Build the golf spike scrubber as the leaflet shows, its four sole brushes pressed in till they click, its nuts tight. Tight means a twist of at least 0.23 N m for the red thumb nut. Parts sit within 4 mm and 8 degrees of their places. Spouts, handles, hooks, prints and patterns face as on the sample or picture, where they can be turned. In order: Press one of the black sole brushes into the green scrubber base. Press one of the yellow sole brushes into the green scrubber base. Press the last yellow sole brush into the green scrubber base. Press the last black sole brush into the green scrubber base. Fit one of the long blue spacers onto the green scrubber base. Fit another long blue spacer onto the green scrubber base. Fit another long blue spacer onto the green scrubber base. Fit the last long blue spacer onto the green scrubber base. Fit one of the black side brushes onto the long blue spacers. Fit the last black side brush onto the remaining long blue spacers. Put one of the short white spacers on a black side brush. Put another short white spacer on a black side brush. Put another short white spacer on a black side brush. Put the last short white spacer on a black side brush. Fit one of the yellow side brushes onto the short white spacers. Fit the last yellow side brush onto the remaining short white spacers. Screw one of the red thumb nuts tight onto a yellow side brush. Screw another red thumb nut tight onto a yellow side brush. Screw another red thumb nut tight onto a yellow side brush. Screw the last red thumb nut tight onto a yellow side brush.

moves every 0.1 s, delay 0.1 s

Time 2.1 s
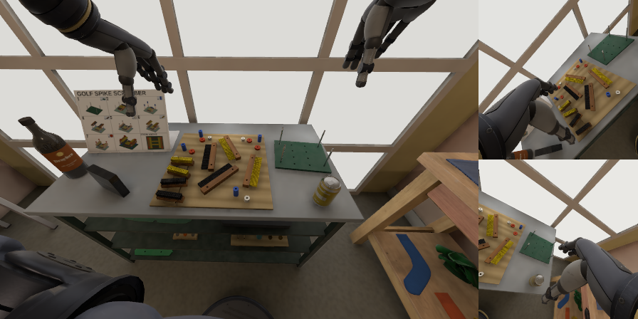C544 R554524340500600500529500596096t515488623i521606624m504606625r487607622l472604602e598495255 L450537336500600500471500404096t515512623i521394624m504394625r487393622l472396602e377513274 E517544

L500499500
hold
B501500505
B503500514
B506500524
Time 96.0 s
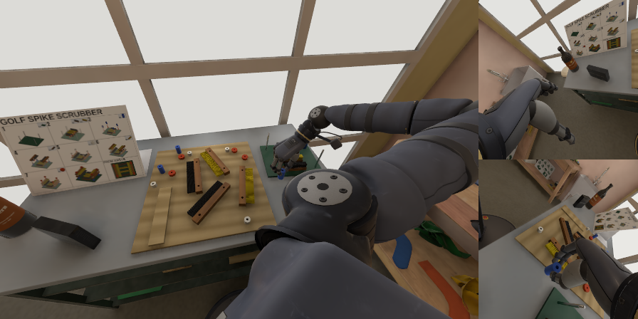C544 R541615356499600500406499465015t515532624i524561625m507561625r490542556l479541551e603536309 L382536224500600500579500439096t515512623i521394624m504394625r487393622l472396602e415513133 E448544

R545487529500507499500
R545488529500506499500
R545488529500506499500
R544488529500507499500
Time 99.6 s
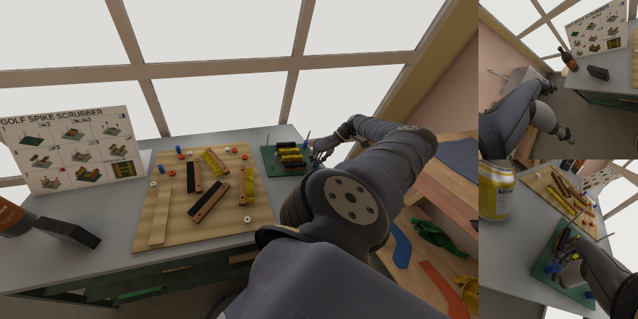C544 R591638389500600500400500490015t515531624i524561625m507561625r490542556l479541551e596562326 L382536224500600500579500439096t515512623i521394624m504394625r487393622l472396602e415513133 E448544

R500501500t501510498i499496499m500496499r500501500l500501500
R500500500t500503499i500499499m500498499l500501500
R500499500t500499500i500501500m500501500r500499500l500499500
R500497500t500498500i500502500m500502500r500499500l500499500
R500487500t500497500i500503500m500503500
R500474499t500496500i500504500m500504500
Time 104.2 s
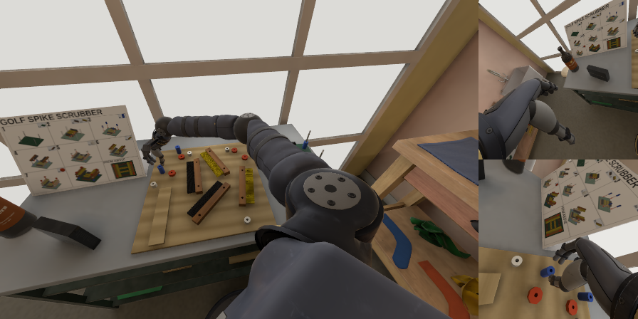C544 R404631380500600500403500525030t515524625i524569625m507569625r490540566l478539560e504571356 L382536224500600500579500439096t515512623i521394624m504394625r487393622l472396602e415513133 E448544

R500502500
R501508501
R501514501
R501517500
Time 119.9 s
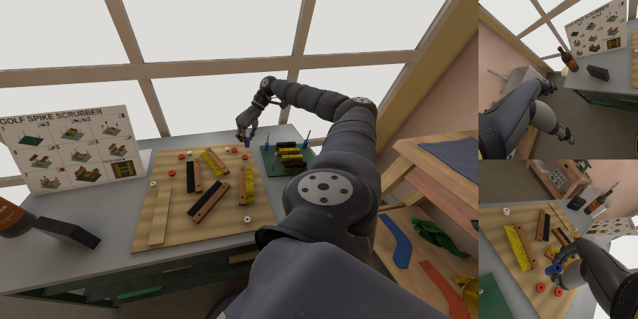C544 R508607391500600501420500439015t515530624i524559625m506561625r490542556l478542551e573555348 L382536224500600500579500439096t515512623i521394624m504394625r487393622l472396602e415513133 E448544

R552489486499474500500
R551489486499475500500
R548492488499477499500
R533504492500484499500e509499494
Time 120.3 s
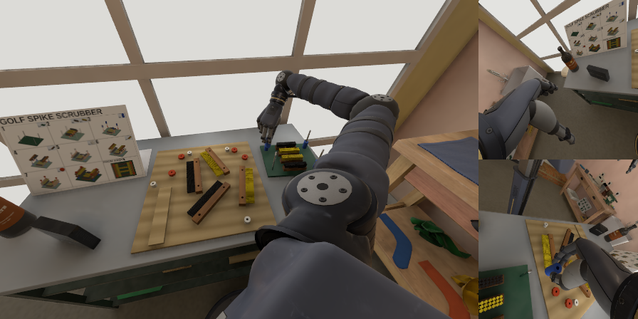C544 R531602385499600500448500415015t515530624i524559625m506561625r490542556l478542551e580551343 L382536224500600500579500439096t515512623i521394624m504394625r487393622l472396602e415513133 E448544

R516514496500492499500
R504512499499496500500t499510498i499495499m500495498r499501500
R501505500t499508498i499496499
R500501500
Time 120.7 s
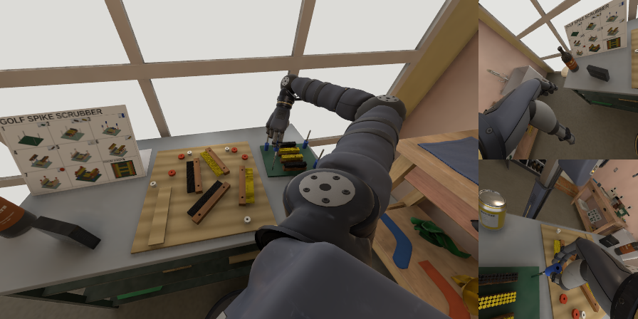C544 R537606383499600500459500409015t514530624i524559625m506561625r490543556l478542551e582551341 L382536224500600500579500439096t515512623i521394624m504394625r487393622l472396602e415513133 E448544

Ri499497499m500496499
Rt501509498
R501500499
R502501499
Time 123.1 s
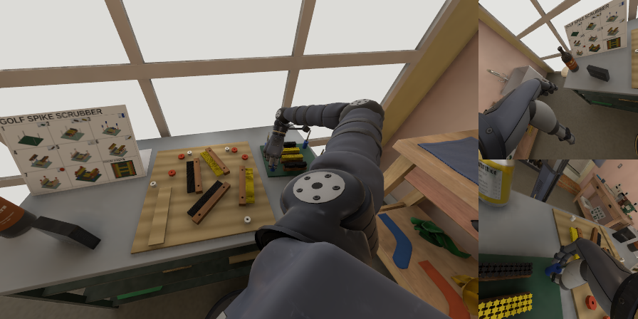C544 R538638383500600500459500409015t515530624i524559625m506561625r489543556l478542551e576556346 L382536224500600500579500439096t515512623i521394624m504394625r487393622l472396602e415513133 E448544

Rt501511497m500495498
Rt501509498m500496499
R500500500t500503500i500499500m500499500
R500499500t500499500i500501500m500501500
R500499500t500498500i500502500m500502500
R500496500t500497500i500503500m500503500
R500486500t500496500i500504500m500504500
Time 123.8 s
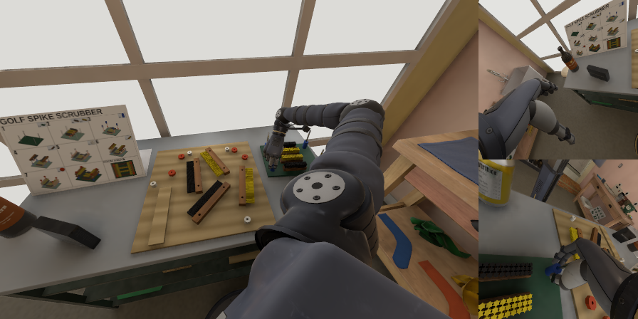C544 R538637383500600500459500409018t514528625i524560625m506563625r489543556l478542551e576555346 L382536224500600500579500439096t515512623i521394624m504394625r487393622l472396602e415513133 E448544

R499474499500501500500t500489500i500514500m500512500r500498503l501499504
R490464498501503500500t501482500i500521500m500519500r500499503l500499503
R479462497501506501500t501480500i500524500m500522500r500498506l501498506
R464478496501510503500r500499504l500499503
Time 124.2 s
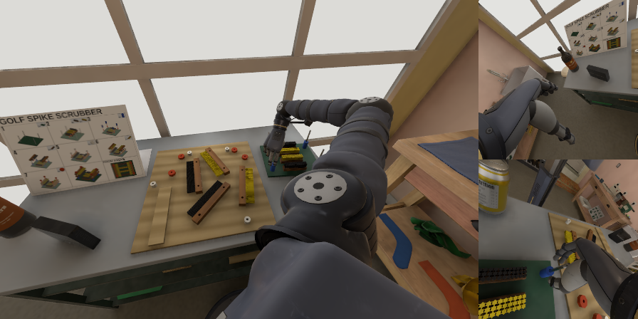C544 R536627383500600501457500410043t514517625i524574625m506575625r490542559l478541553e579553343 L382536224500600500579500439096t515512623i521394624m504394625r487393622l472396602e415513133 E448544

R451497495502514504500l500500503
R444506494502515504500r500500502l501500502
R443507494502516504500l501500502
R444507494503516504500r500500502
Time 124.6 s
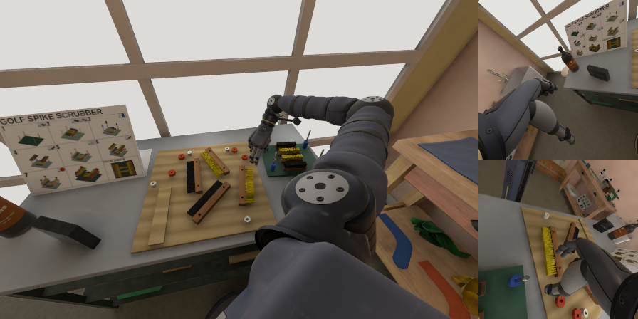C544 R517623381495600504441500419072t515503625i524590625m506590625r490541563l478540558e578553344 L382536224500600500579500439096t515512623i521394624m504394625r487393622l472396602e415513133 E448544

R444507493504516504500r500500502l500500501
R444507493504515504500
R444508493504515503500
R443508493504516503500e480508513
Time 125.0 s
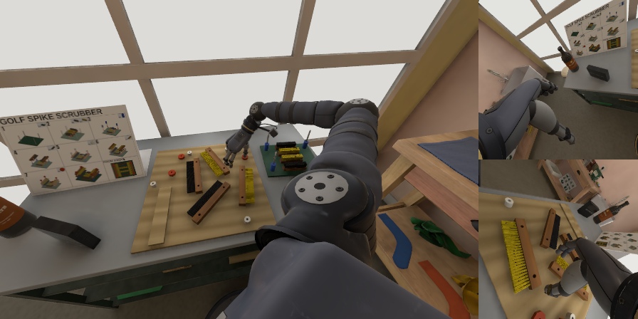C544 R492626378492599510424500435072t515503625i524590625m506590625r490541565l478539559e573556348 L382536224500600500579500439096t515512623i521394624m504394625r487393622l472396602e415513133 E448544

R443507493504516503500e476508513
R443507494504516503500e473510513
R444508494505515503500e467511514
R444508493505515502500
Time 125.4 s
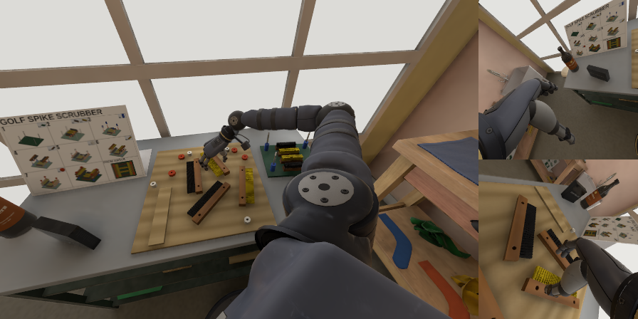C544 R468629376492598517411500455072t515503625i524590625m506590625r490541565l478539559e562561353 L382536224500600500579500439096t515512623i521394624m504394625r487393622l472396602e415513133 E448544

R446508494505515502500
R461512495504511502500
R479515497502506501500
R493512500
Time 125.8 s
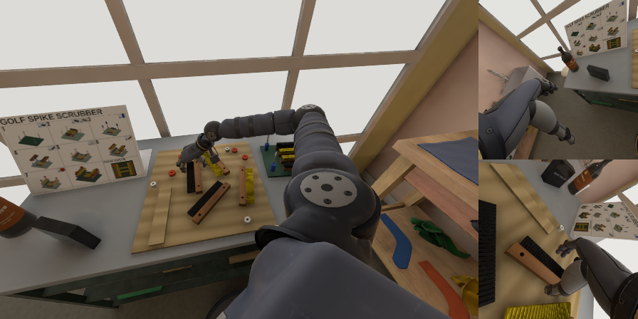C544 R446633373494597524403500474072t515503625i524590625m506590625r490541565l478539559e548565358 L382536224500600500579500439096t515512623i521394624m504394625r487393622l472396602e415513133 E448544

hold
R501501500
hold
hold
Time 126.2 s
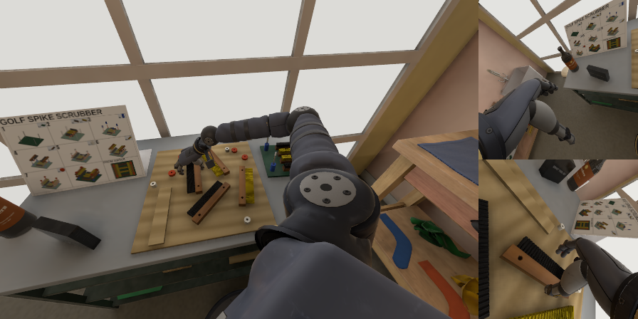C544 R444636373494597525403500476072t515503625i524590625m506590625r490541565l478539559e545567358 L382536224500600500579500439096t515512623i521394624m504394625r487393622l472396602e415513133 E448544

R500506500
R501512500
R501514500
R500514500
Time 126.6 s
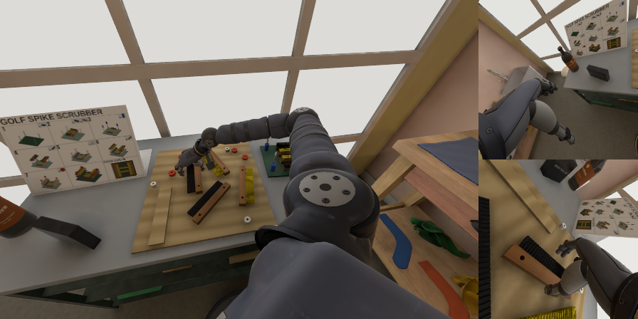C544 R444639373494597525403500476072t515503625i524590625m506590625r490541565l478539559e545568358 L382536224500600500579500439096t515512623i521394624m504394625r487393622l472396602e415513133 E448544

R500514500
R500512500
R500507500
hold
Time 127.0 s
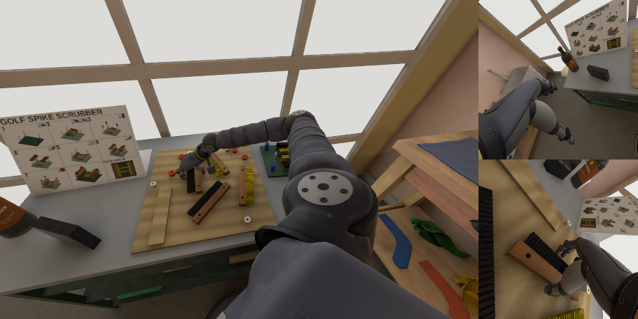C544 R444644373494597525403500476072t515503625i524590625m506590625r490541565l478539559e544570358 L382536224500600500579500439096t515512623i521394624m504394625r487393622l472396602e415513133 E448544

hold
Rt500504500i500494500m500495500
hold
Ri500494500m500495500
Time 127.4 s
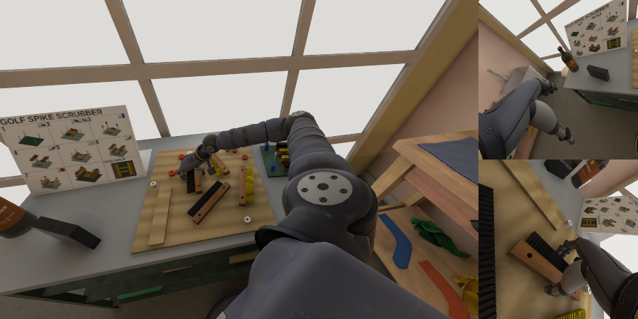C544 R444645373494597525403500476068t515505625i524588625m506587625r490541565l478539559e544570358 L382536224500600500579500439096t515512623i521394624m504394625r487393622l472396602e415513133 E448544

Rt500504500i500494500m500495500
Ri500494501m500495500
Rt500499500m500499500
Rt500504500i500498500m500499500
Rt500511499i500495499m500496499r500500498l501500498
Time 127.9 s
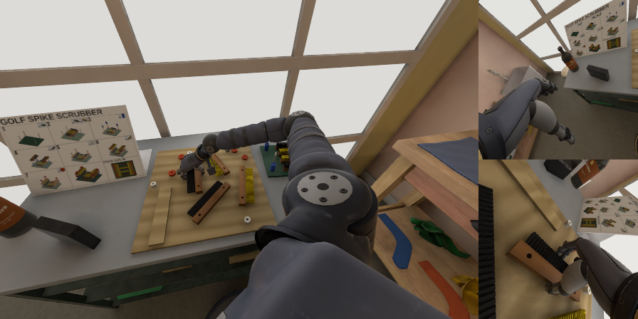C544 R444645373494597525403500476062t515506625i524583626m506583626r490541565l478539559e544570358 L382536224500600500579500439096t515512623i521394624m504394625r487393622l472396602e415513133 E448544

Rt501519498i499492499m500492498r500500497
Ri499491499l501501497
R501494501t500518498i499488499m500489498r500500497
R501482501r500500497l501500498
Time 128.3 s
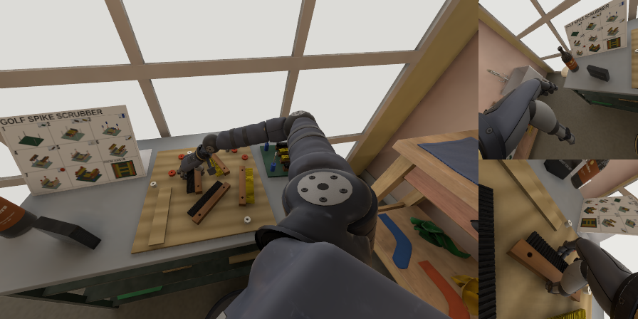C544 R444645373494597525403500476059t516509624i523583625m506583625r490541563l479540557e544570358 L382536224500600500579500439096t515512623i521394624m504394625r487393622l472396602e415513133 E448544

R509471502l500500498
R525468505500501500500i500490499r500501497l500500498
R540470509
R549477511500501500500r500501497l500501498
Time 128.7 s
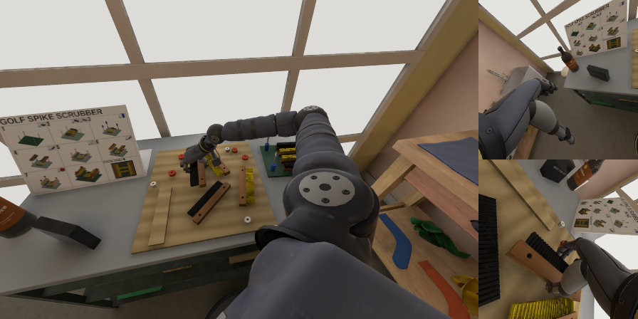C544 R452633375494597525403500477058t515508624i524582625m506582625r490541559l479540554e551566357 L382536224500600500579500439096t515512623i521394624m504394625r487393622l472396602e415513133 E448544

R552481512500502500500
R553483512500502500500
R552484512500502500500t501519499r500501498l500501498
R552483512
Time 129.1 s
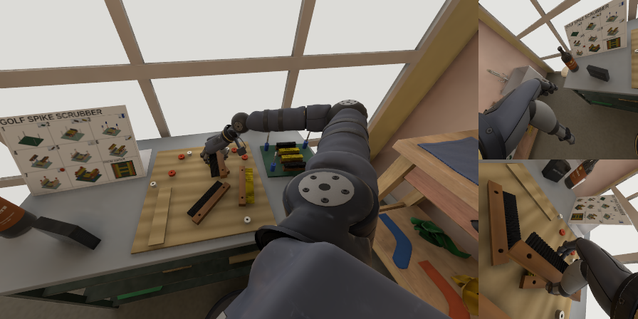C544 R474625380494596526402500479058t515508624i524582625m506582625r490542557l478541552e569558350 L382536224500600500579500439096t515512623i521394624m504394625r487393622l472396602e415513133 E448544

R553483512500501499500
R553483512500502499500e531489474
R552483512499502500500
R552483512499502500500
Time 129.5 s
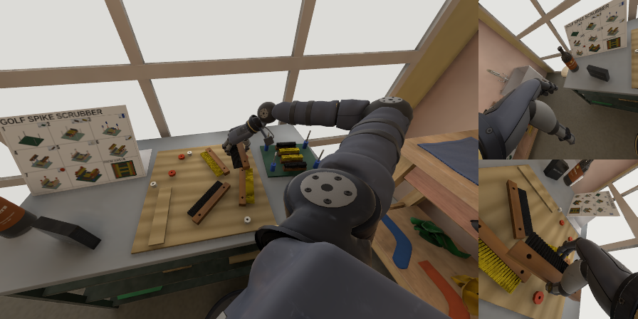C544 R497617385495596526402500482058t515508624i524582625m506582625r490543556l478542551e584551339 L382536224500600500579500439096t515512623i521394624m504394625r487393622l472396602e415513133 E448544

R553484512
R553484513500502500500
R554487513500502500500
R554491512500502499500
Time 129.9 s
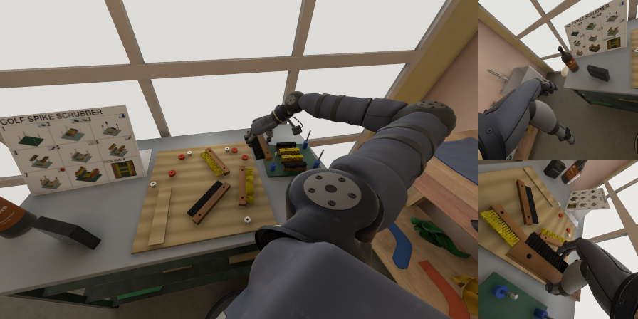C544 R521610391495597526401499484058t515508624i524582625m506582625r490543556l478542551e594548327 L382536224500600500579500439096t515512623i521394624m504394625r487393622l472396602e415513133 E448544

R554494513500502499500
R555497513
R555498513500502500500
R555498513
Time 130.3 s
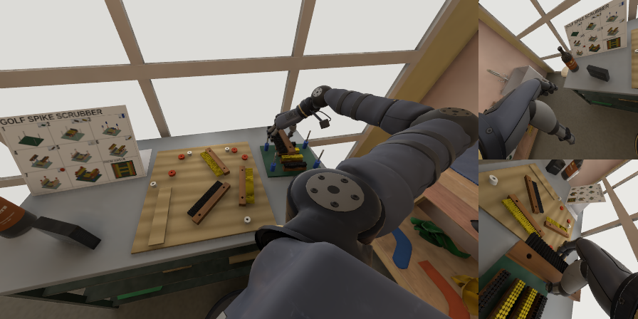C544 R545608396496597526401499486058t515508624i524582625m506582625r490543556l478542551e599548320 L382536224500600500579500439096t515512623i521394624m504394625r487393622l472396602e415513133 E448544

R555498513500502499500
R555498513500502499500t502520498i499491499m500491498
R555499513500502499500
R554500512500502499500
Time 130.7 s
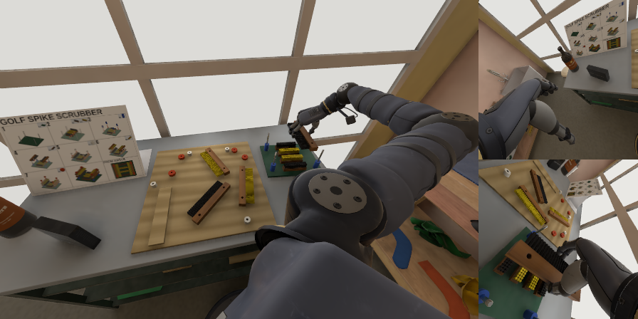C544 R569607402497597526401499489058t516508624i524582625m507582625r490543556l478542551e600550319 L382536224500600500579500439096t515512623i521394624m504394625r487393622l472396602e415513133 E448544

R543505510
R525514506
R509516502
R502508501500501499500
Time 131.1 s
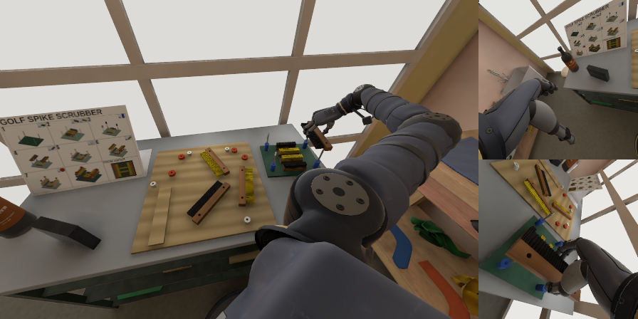C544 R585611406497597526400500491058t516508624i524582625m507582625r490543556l478542551e597553323 L382536224500600500579500439096t515512623i521394624m504394625r487393622l472396602e415513133 E448544

R500501500
hold
hold
R499502500
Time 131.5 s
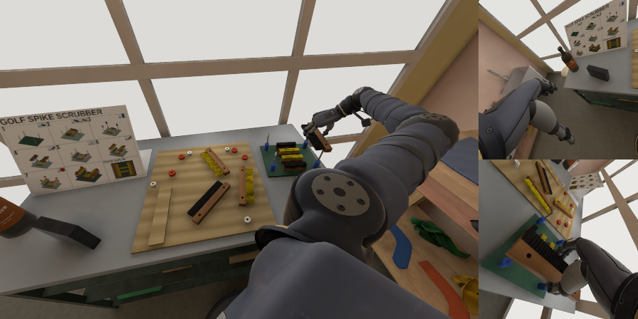C544 R585612406498597526400500492058t516508624i524582625m507582625r490543556l478542551e597553324 L382536224500600500579500439096t515512623i521394624m504394625r487393622l472396602e415513133 E448544

R498505500
R498507499
R499509499
R500509500
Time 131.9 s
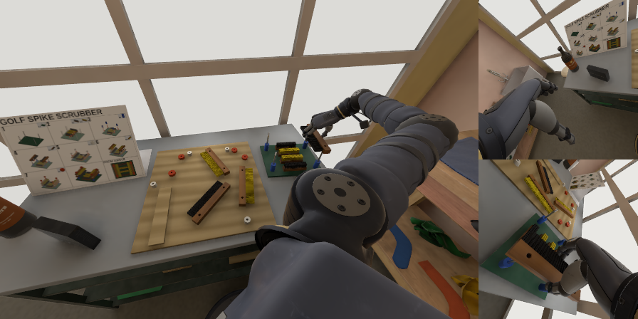C544 R584615406498597526400500492058t516508624i524582625m507582625r490543556l478542551e597554324 L382536224500600500579500439096t515512623i521394624m504394625r487393622l472396602e415513133 E448544

R500508500
R500505500
hold
hold
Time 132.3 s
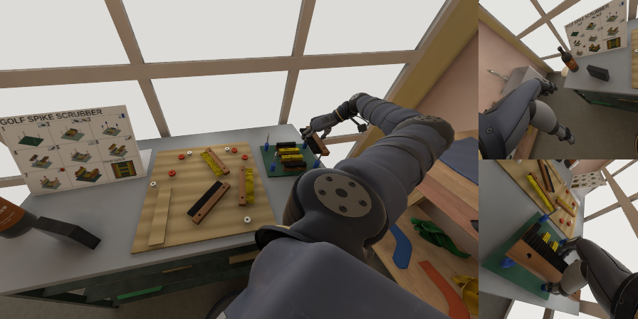C544 R584618406498597526400500492058t516508624i524582625m507582625r490543556l478542551e597555324 L382536224500600500579500439096t515512623i521394624m504394625r487393622l472396602e415513133 E448544

hold
hold
R500507499
R500514499
R500518500
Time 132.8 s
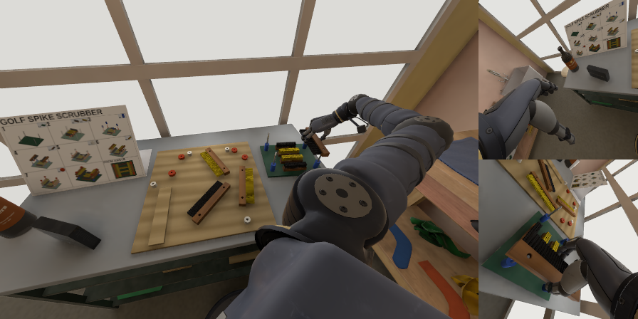C544 R584620406498597526400500492058t516508624i524582625m507582625r490543556l478542551e597555324 L382536224500600500579500439096t515512623i521394624m504394625r487393622l472396602e415513133 E448544

R500520500
R500521500
R500520500e497513503
R500517500e497512503
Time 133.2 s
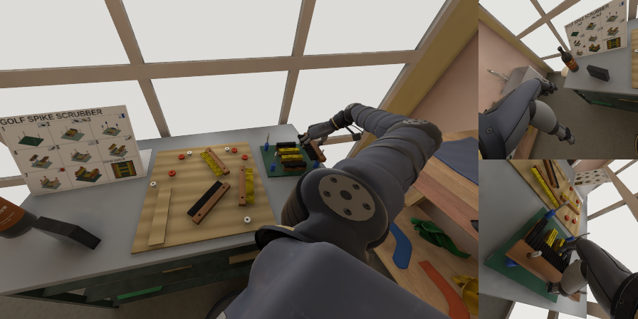C544 R584629406498597526400500491058t516508624i524582625m507582625r490543556l478542551e595558326 L382536224500600500579500439096t515512623i521394624m504394625r487393622l472396602e415513133 E448544

R500513499e498507503
R500507499e499503503
R500502500e500503501
Re500501501
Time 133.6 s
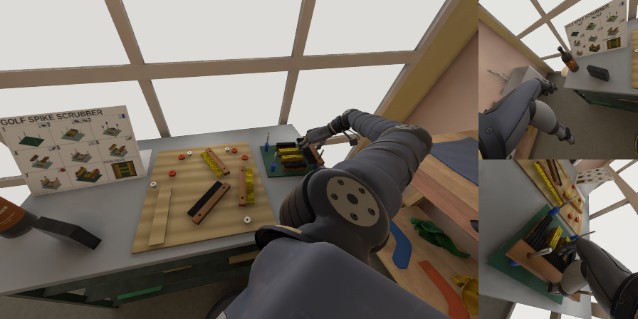C544 R584634406498597526400500492058t516508624i524582625m507582625r490543556l478542551e594562327 L382537224500600500579500439096t515512623i521394624m504394625r487393622l472396602e415513133 E448544

hold
hold
R500501500t501514499i499493499m499494499
Rt500505500i500498500m500498500
R500500500t500499500i500501500m500501500
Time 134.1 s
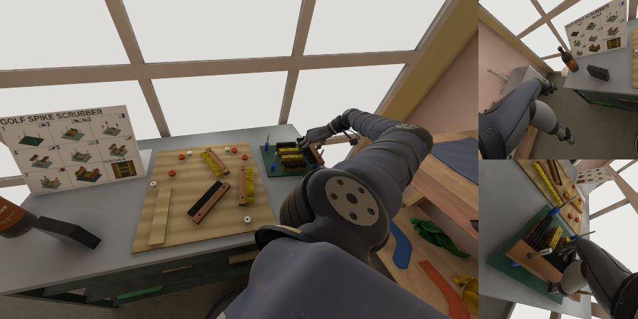C544 R584633406498597526400500492059t515508624i524582625m506582625r490543556l478542551e595562327 L382536224500600500579500439096t515512623i521394624m504394625r487393622l472396602e415513133 E448544

R500497500t500498500i500502500m500502500
R500488500500499501500t500497500i500503500m500503500
R497477498500498501500t500496500i500504500m500504500
R486470491500491500500i500506500m500506500r500500503l501498504
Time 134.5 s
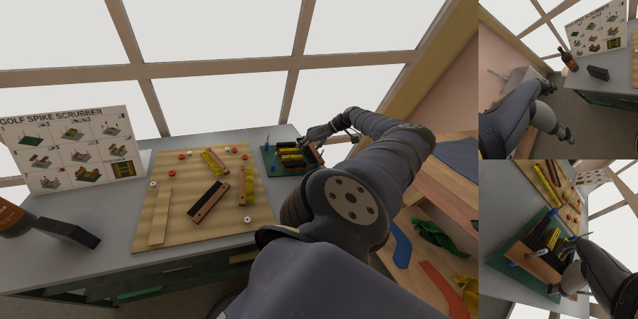C544 R584630406497597526400499491065t515505624i524585625m506585625r490543556l478542551e595561326 L382536224500600500579500439096t515512623i521394624m504394625r487393622l472396602e415513133 E448544

R473468485499484499500t500499500m500505500r500499504l500499503
R463472480499478500500r500498507l501498506
R458479478498474500500r500499504l500499503
R456483477498473500500r500500504l500500503
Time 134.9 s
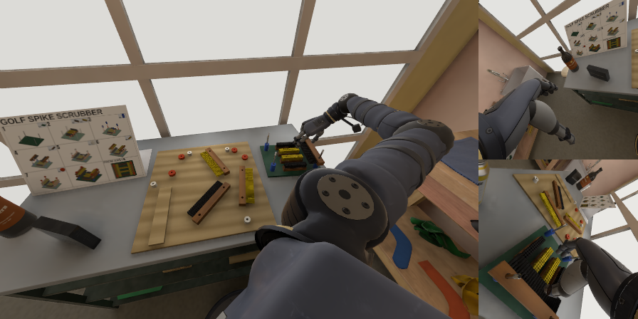C544 R572617399491597524406500465072t515503624i524590625m506590625r490541561l478540556e597557323 L382536224500600500579500439096t515512623i521394624m504394625r487393622l472396602e415513133 E448544

R456484477498473499500r500500502l500500502
R455486476499472499500r500500502
R454489475499472500500r500500502
R454493475498472500500l501500501
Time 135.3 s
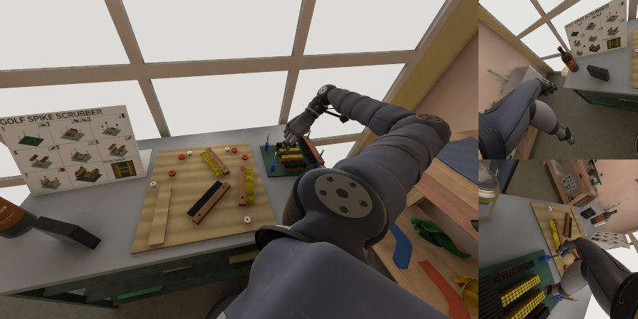C544 R552611388485597517429501430072t515503624i524590625m506590625r490541564l478540558e596555325 L382536224500600500579500439096t515512623i521394624m504394625r487393622l472396602e415513133 E448544

R454497476498472499500r500499501
R454501477499472499500
R454504476499472499500
R454508475499473499500
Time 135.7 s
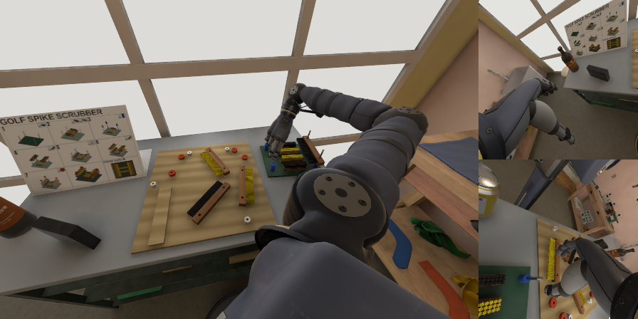C544 R532610377481598508464500407072t515503624i524590625m506590625r490540566l479539559e590554333 L382536224500600500579500439096t515512623i521394624m504394625r487393622l472396602e415513133 E448544

R454511476500473499500
R454514476500473499500
R455516476499473499500
R455517477500473499500
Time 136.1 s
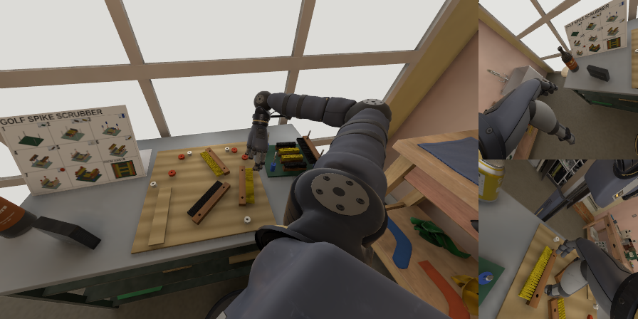C544 R511616366482598500505500400072t515503624i524590625m506590625r490540566l479540559e578555344 L382536224500600500579500439096t515512623i521394624m504394625r487393622l472396602e415513133 E448544

R455517477500473499500
R455516476500473499500e451506524
R455516476501474499500e447504521
R454516476501474499500
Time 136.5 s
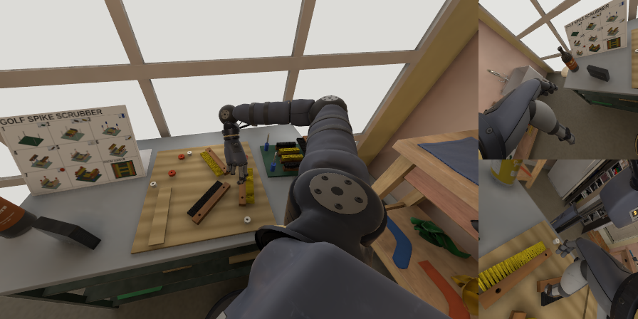C544 R492623355485599492545500411072t515503624i524590625m506590625r490540566l479540559e559557355 L382536224500600500579500439096t515512623i521394624m504394625r487393622l472396602e415513133 E448544

R455517476501473499500
R456517476501473499500
R458516478501476500500
R471517485500483500500e458508499
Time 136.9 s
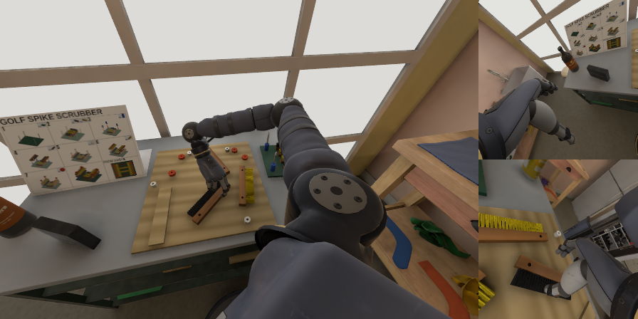C544 R473631344491599489576500435072t515503624i524590625m506590625r490540566l479540559e533561361 L382536224500600500579500439096t515512623i521394624m504394625r487393622l472396602e415513133 E448544

R486517492500491500500e477506498
R496512497e492504499
Re499501500
hold
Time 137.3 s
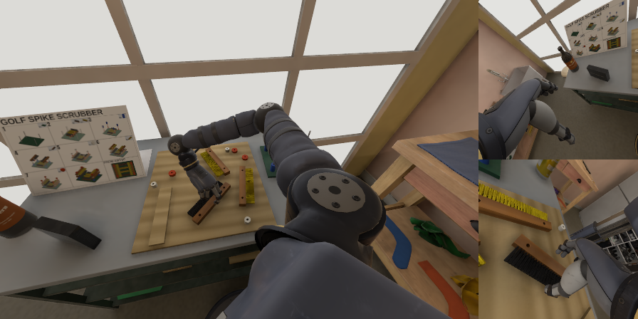C544 R467637341493599488584500445072t515503624i524590625m506590625r490540566l479540559e520564360 L382537224500600500579500439096t515512623i521394624m504394625r487393622l472396602e415513133 E448544

hold
R501505500
R501511501
R501514501
